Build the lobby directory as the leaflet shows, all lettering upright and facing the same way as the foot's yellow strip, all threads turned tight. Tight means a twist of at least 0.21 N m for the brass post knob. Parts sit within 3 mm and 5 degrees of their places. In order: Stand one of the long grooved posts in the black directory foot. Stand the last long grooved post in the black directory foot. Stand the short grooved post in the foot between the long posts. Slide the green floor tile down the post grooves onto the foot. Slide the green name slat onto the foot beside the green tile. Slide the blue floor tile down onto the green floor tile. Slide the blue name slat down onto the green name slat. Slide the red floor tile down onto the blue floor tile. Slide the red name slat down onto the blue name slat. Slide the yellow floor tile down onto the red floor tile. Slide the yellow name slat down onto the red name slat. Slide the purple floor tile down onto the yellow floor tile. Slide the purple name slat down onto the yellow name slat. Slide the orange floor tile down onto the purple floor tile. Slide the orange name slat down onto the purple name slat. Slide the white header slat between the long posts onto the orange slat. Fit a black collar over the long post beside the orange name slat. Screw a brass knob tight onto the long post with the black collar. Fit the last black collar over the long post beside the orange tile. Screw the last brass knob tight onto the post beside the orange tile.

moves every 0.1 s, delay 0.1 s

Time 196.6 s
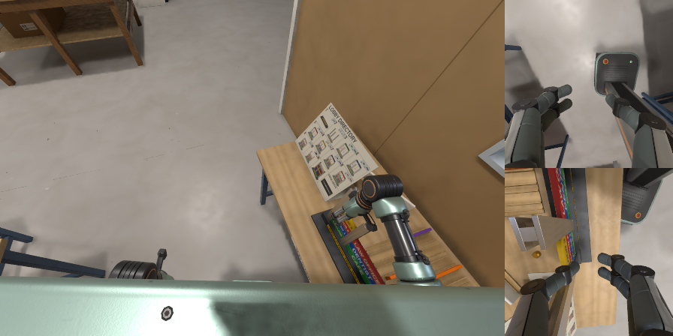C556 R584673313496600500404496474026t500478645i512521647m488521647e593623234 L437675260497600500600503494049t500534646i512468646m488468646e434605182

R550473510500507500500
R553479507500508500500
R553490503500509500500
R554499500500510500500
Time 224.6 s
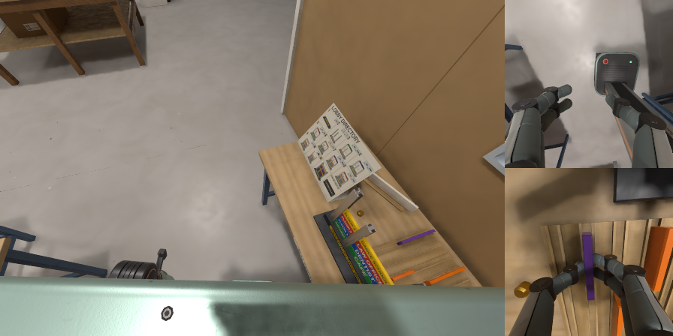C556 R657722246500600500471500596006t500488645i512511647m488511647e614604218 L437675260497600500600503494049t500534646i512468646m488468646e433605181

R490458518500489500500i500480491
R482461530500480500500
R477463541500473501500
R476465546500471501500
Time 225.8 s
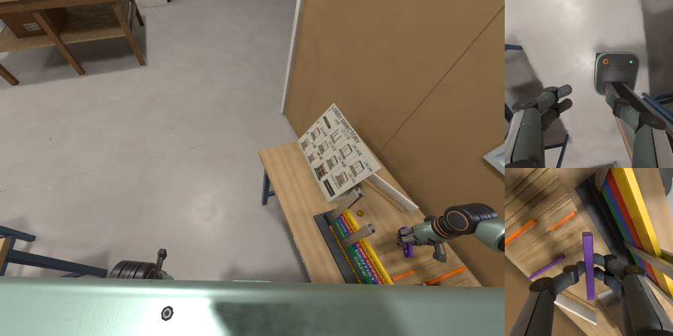C556 R631674294501600500401501516005t500488645i512511647m488511647e635572227 L437675260497600500600503494049t500534646i512468646m488468646e432605181

R459461523500482501500
R456461515500485501500
R452462508500486500500
R452464502500487500500
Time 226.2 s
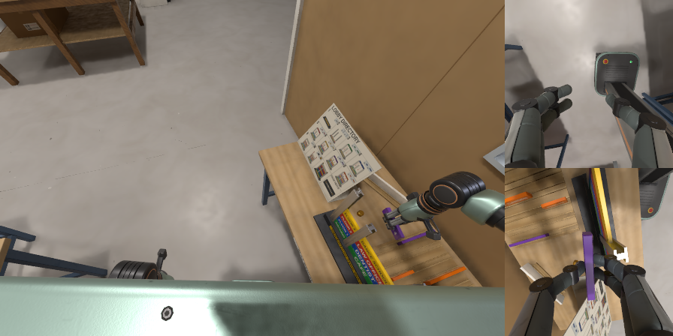C556 R613657303500600500401500489005t500488645i512511647m488511647e635573231 L437675260497600500600503494049t500534646i512468646m488468646e433605181

R453466500500489500500t500523488i500480490m500480490
R461472499500492500500
R473481499500494501500
R486490499
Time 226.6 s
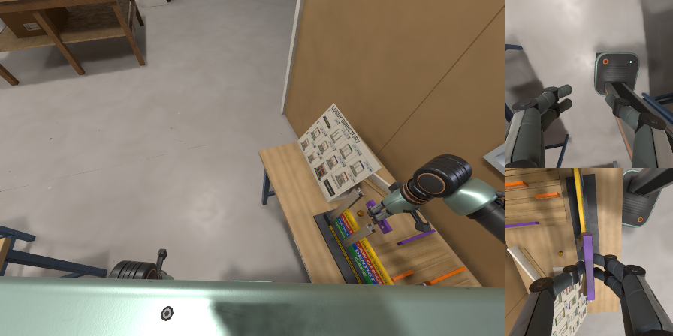C556 R595644303500600500403501474005t500488645i512511647m488511647e631585232 L437675260497600500600503494049t500534646i512468646m488468646e433605181

R495497500500499500500
hold
hold
hold
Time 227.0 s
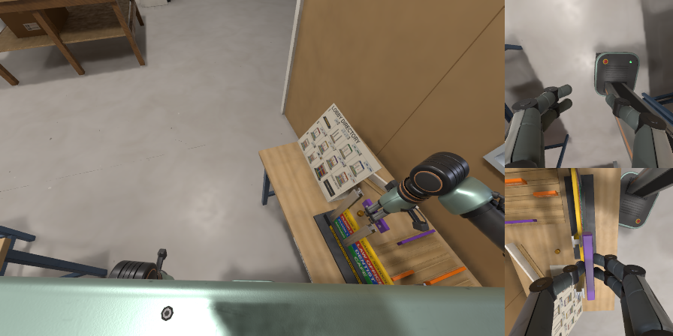C556 R593643303500600500404500472005t500488645i512511646m488511647e628589233 L437675260497600500600503494049t500534646i512468646m488468646e433605181

hold
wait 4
R505504513500500502500
R510507525499499503500
R508507525499499503500
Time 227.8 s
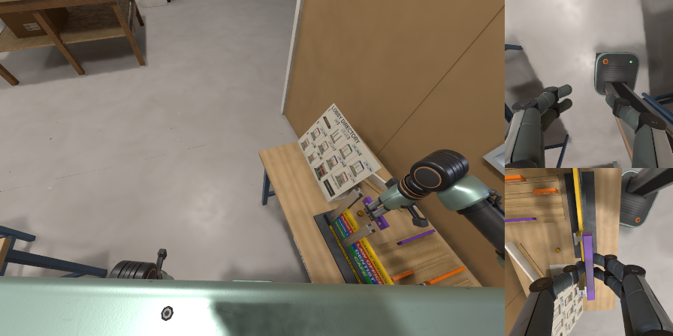C556 R595644308498600500404498472005t500488645i512511646m488511647e627592234 L437675260497600500600503494049t500534646i512468646m488468646e433605182

R506506519
R503505510500499500500
R500503502
R499503499500500500500
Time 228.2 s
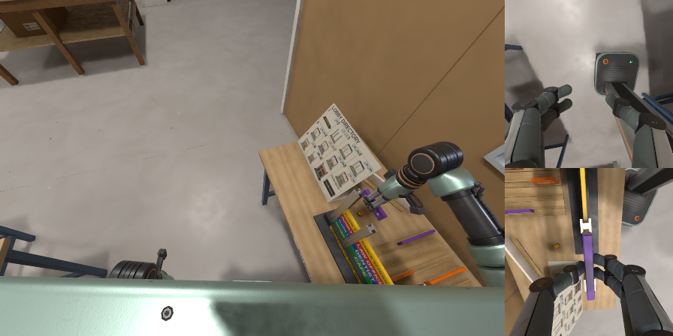C556 R597647314496600499405495471005t500488645i512511646m488511647e619602239 L437675259497600500600503494049t500534646i512468646m488468646e433605181

R499505498
R500506499
R500507500
R499504500
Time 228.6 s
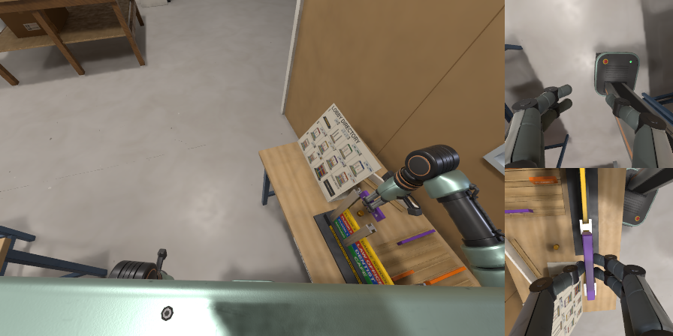C556 R597650314496600498404495471005t500488645i512511646m488511647e618604239 L437675260497600500600503494049t500534646i512468646m488468646e433605181

hold
R499499499
hold
R499501500
R499511501
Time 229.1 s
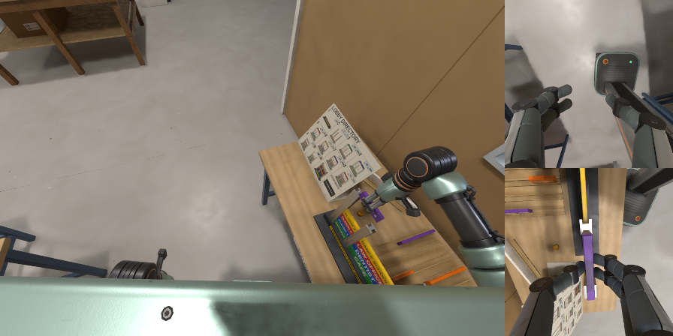C556 R597651314496600499404495471005t500488645i512511646m488511647e617605239 L437675260497600500600503494049t500534646i512468646m488468646e433605181

R498521502
R498523501
R499519500
R499514500
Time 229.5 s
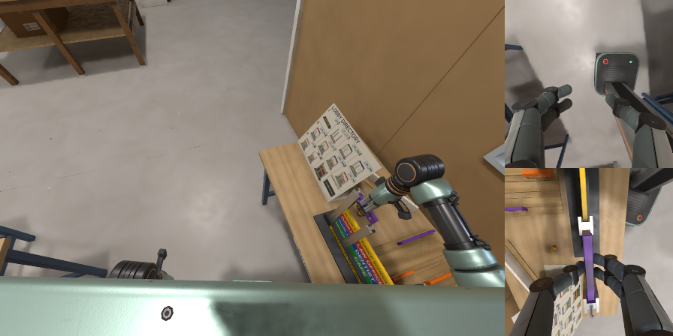C556 R597659315495600498404495471005t500488645i512511646m488511647e612610238 L437675260497600500600503494049t500534646i512468646m488468646e433605181

R499511499
hold
R500501499
hold
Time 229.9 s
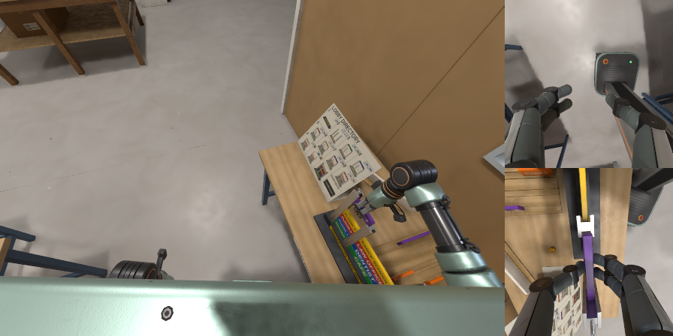C556 R597664315496600499404495471005t500488645i512511646m488511647e609612237 L437675260497600500600503494049t500534646i512468646m488468646e433605181

hold
R499511499
R499523499
R499529499
R500529499
